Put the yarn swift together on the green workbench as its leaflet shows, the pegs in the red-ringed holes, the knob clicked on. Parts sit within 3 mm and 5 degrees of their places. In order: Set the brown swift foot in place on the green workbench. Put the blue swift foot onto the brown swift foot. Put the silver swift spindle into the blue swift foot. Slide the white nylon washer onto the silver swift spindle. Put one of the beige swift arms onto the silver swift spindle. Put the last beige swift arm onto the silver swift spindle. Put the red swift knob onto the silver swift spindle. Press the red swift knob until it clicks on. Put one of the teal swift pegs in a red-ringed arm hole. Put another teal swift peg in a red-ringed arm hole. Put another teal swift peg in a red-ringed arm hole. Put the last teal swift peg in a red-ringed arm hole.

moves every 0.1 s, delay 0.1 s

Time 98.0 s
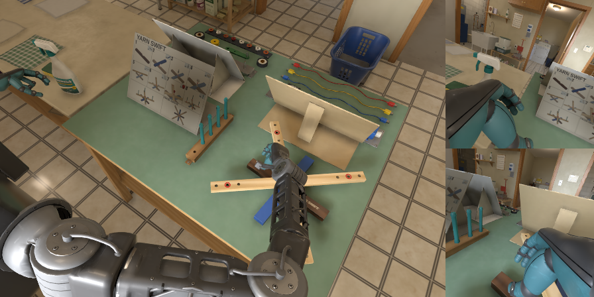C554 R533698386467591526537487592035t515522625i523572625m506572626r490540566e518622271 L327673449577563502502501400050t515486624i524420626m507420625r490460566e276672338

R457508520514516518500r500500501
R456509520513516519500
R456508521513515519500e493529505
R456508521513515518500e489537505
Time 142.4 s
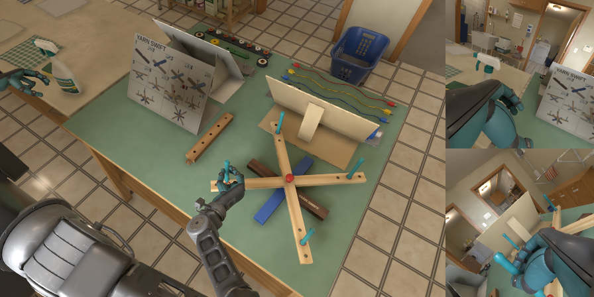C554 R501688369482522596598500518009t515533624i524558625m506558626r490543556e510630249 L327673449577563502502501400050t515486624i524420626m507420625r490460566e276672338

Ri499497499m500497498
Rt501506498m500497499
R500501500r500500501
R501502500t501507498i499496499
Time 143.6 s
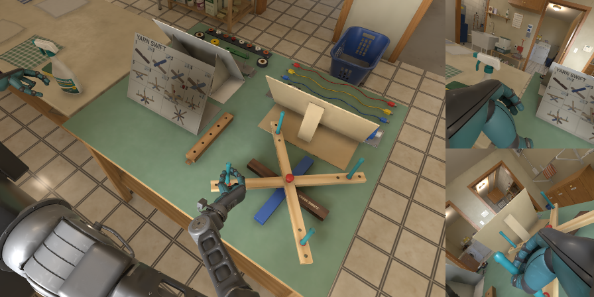C554 R502691369482524595598503518009t515534624i524558626m507558625r490543556e510631249 L327673449577563502502501400050t515486624i524420626m507420625r490460566e276672338

Rt500508498i499495499m499496499
R500500500500500499500t500507498i499496499
hold
R499502500t501506498m500497498r500500501
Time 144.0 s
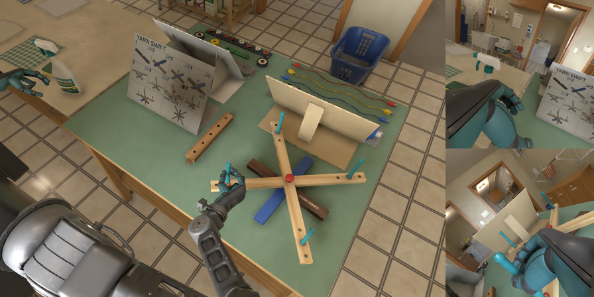C554 R502691369482524595598502518010t515533624i524558626m506558626r490543556e510631249 L327673449577563502502501400050t515486624i524420626m507420625r490460566e276672338

R499504500500500499500t501505499i500497499
R499508499m500498499r500499502
R500511499t501507498m500497499r500499502
R500511500t501508498r500499501
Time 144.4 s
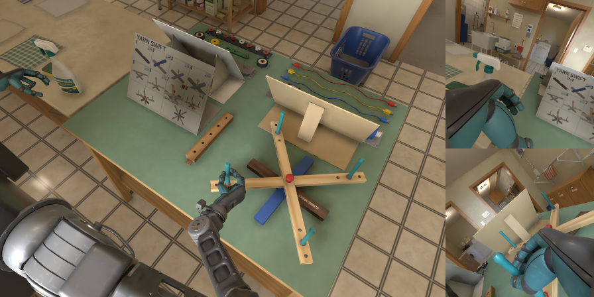C554 R501693368482524595598501518010t515533624i524558626m506558625r490543557e509633249 L327673449577563502502501400050t515486624i524420626m507420625r490460566e276672338

R500508500t500506499
R500504500
hold
Rt500505499m500498499
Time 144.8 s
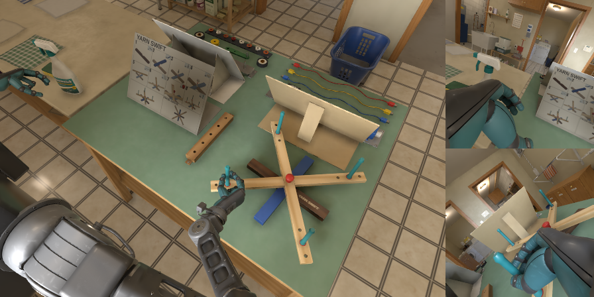C554 R501696368482524595598501518010t515533624i524558626m506558626r490542558e509635250 L327673449577563502502501400050t515486624i524420626m507420625r490460566e276672338

Rt500504499i499498499r500500501
Rt500502499m500499499
Rt500501500i500499500m500499500
Rt500499500i500501500m500501500r500500499
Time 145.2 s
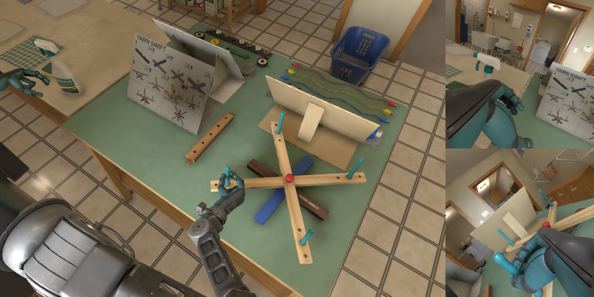C554 R501696368482524595598501518011t515533625i524558626m506558625r490542559e509635250 L327673449577563502502501400050t515486624i524420626m507420625r490460566e276672338

Rt500497500i500503500m500503500r500500499
Rt500495500i500506500m500505500
Rt500490500i500512500m500511500r500499503
Rt500493500r500499505
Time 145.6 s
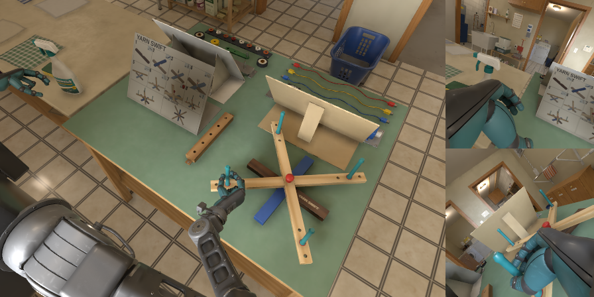C554 R501696368482524595598501518016t515530625i524561626m506561625r490542558e509635250 L327673449577563502502501400050t515486624i524420626m507420625r490460566e276672338

Ri500506500r500499506
Rr500499505
hold
R500500499
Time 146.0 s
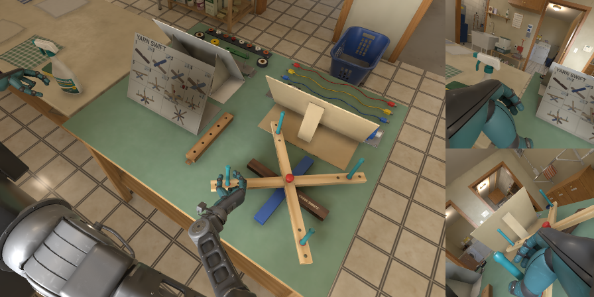C554 R501696368482524595598501518032t515523625i524570626m506570626r490541563e509635250 L327673449577563502502501400050t515486624i524420626m507420625r490460566e276672338

R501498494r500500501
R503496486
R505493475
R506490466
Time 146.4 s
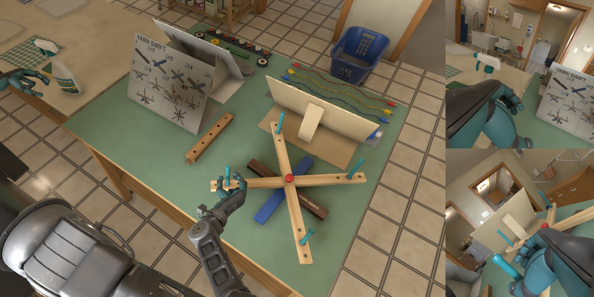C554 R502696366482524595598501518033t515523625i524570626m506570626r490540566e509632249 L327673449577563502502501400050t515486624i524420626m507420625r490460566e276672338

R507486462
R507484463
R505487472
R503491482
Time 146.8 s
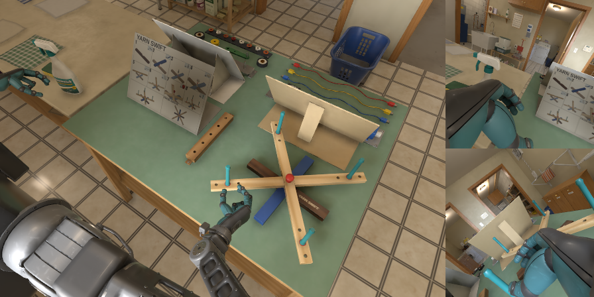C554 R505690350482525595598501518033t515523625i524570626m506570626r490540566e511615245 L327673449577563502502501400050t515486624i524420626m507420625r490460566e276672338

R501496491
hold
hold
hold
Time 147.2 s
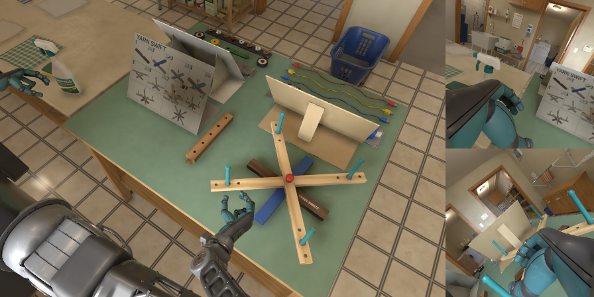C554 R506688345482525595598501518033t515523625i524570626m506570626r490540566e511608245 L327673449577563502502501400050t515486624i524420626m507420625r490460566e276672338

hold
hold
hold
hold
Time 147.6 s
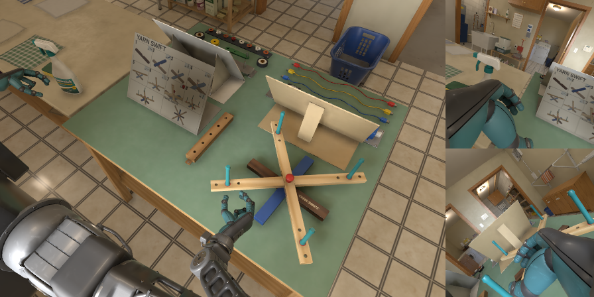C554 R506688345482524595598501518033t515523625i524570626m506570626r490540566e511609245 L327673449577563502502501400050t515486624i524420626m507420625r490460566e276672338

hold
hold
hold
hold
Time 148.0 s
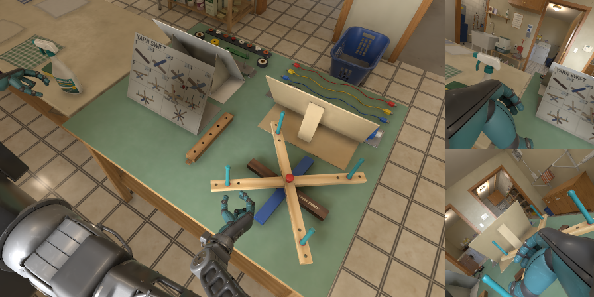C554 R506688345482524595598501518033t515523625i524570626m506570626r490540566e511609245 L327673449577563502502501400050t515486624i524420626m507420625r490460566e276672338

done
